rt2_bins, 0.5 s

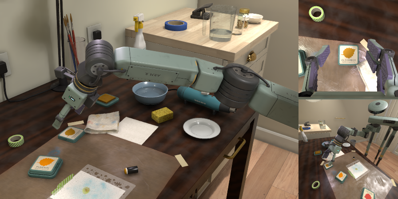R 383 791 75, 31 47 -82, 90 -42 10, 78. Camera -403 575 554, 88 -2 -48, -2 -100 1

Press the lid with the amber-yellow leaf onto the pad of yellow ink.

0 131 125 115 127 128 127 88
